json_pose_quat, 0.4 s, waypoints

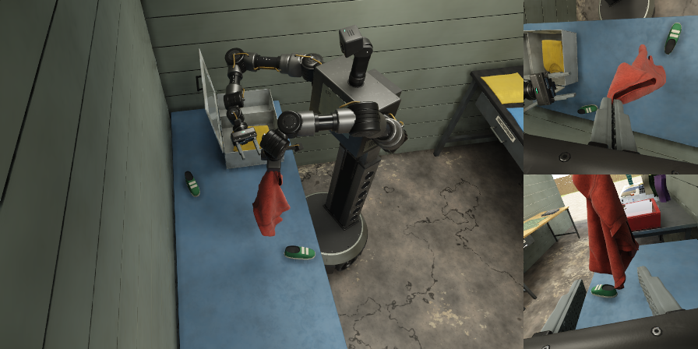R 512 -95 416, 18 95 -27, 98 -19 0, 65. L 555 141 634, -21 -31 -93, 53 76 -37, 2. Base. Camera 1086 885 1772, -33 -51 -80, -84 54 0
{"right": {"position": [0.512, -0.095, 0.416], "rotation": [0.388, -0.613, -0.506, -0.466], "gripper": 0.065}, "left": {"position": [0.555, 0.141, 0.634], "rotation": [0.056, -0.296, -0.936, 0.181], "gripper": 0.002}, "base": [0.000, 0.000, 0.000]}

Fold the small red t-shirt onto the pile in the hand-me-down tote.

{"right": {"position": [0.515, -0.080, 0.435], "rotation": [0.404, -0.597, -0.501, -0.480], "gripper": 0.062}, "left": {"position": [0.550, 0.140, 0.635], "rotation": [0.070, -0.362, -0.913, 0.176], "gripper": 0.000}, "base": [0.000, 0.000, 0.001]}
